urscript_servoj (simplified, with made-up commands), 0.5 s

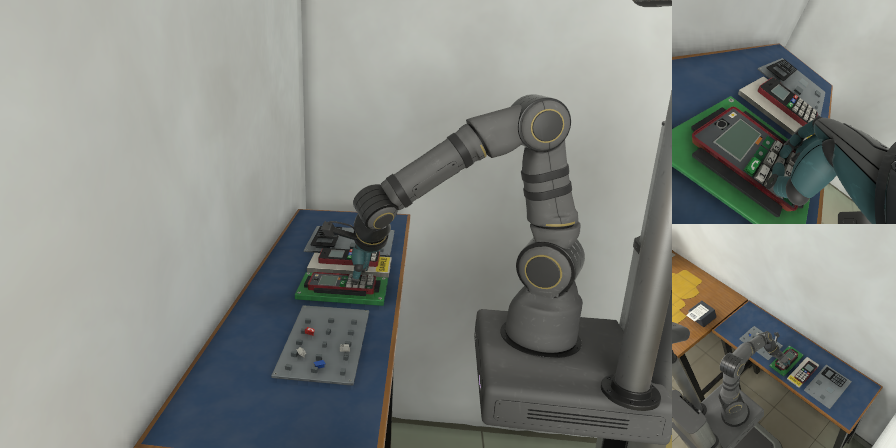R joints 23 5 36 120 -42 62 130, 426 -20 24, 19 8 -98, -2 -100 -9, 4, tips 14 26 91, 16 48 92, 6 36 58. Torso joints 400. Base. Camera 277 1026 538, 17 -92 -35, -98 -18 0
servoj([0.4000, 0.0802, 0.6305, 2.0969, -0.7260, 1.0907, 2.2693])
rq_move(244)
set_thumb([0.014, 0.026, 0.091])
set_index([0.016, 0.048, 0.092])
set_middle([0.006, 0.036, 0.058])
set_torso([0.400])
set_base([0.000, 0.000, 0.0000])

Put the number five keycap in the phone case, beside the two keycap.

servoj([0.4019, 0.0795, 0.6288, 2.0980, -0.7265, 1.0881, 2.2673])
rq_move(241)
set_thumb([0.014, 0.025, 0.091])
set_index([0.016, 0.049, 0.092])
set_middle([0.006, 0.036, 0.059])
set_base([0.000, 0.000, -0.0001])
